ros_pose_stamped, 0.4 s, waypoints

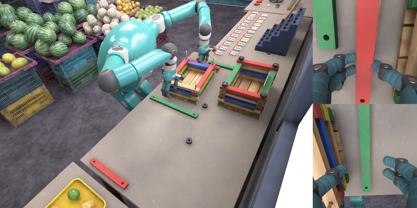R 401 -240 916, 0 -1 -100, -15 -99 1, 60, tips 0 -39 145, 12 38 146, -12 38 146. L 441 194 833, 0 1 -100, -15 -99 0, 22, tips 0 19 144, 12 -20 146, -12 -20 146. Base. Camera 745 -940 1585, -39 61 -69, 89 45 -10
right_pose: {position: {x: 0.4014, y: -0.2396, z: 0.9163}, orientation: {x: 0.997, y: -0.073, z: 0.000, w: 0.005}}
right_gripper: {position: 0.0600}
right_thumb: {thumb_x: 0.0000, thumb_y: -0.0389, thumb_z: 0.1451}
right_index: {index_x: 0.0115, index_y: 0.0379, index_z: 0.1461}
right_middle: {middle_x: -0.0115, middle_y: 0.0385, middle_z: 0.1465}
left_pose: {position: {x: 0.4410, y: 0.1939, z: 0.8326}, orientation: {x: -0.997, y: 0.076, z: 0.001, w: 0.003}}
left_gripper: {position: 0.0218}
left_thumb: {thumb_x: 0.0000, thumb_y: 0.0190, thumb_z: 0.1441}
left_index: {index_x: 0.0115, index_y: -0.0199, index_z: 0.1457}
left_middle: {middle_x: -0.0115, middle_y: -0.0198, middle_z: 0.1457}
base: {forward: 0.0000, left: 0.0000, turn_left: 0.000}

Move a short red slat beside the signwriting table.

right_pose: {position: {x: 0.4007, y: -0.2471, z: 0.8550}, orientation: {x: 0.997, y: -0.076, z: 0.000, w: 0.005}}
right_gripper: {position: 0.0616}
right_thumb: {thumb_x: 0.0000, thumb_y: -0.0393, thumb_z: 0.1451}
right_index: {index_x: 0.0115, index_y: 0.0394, index_z: 0.1462}
right_middle: {middle_x: -0.0115, middle_y: 0.0391, middle_z: 0.1465}
left_pose: {position: {x: 0.4413, y: 0.1942, z: 0.8411}, orientation: {x: -0.997, y: 0.076, z: 0.002, w: 0.003}}
left_gripper: {position: 0.0071}
left_thumb: {thumb_x: 0.0000, thumb_y: -0.0050, thumb_z: 0.1331}
left_index: {index_x: 0.0115, index_y: 0.0004, index_z: 0.1385}
left_middle: {middle_x: -0.0115, middle_y: 0.0016, middle_z: 0.1375}
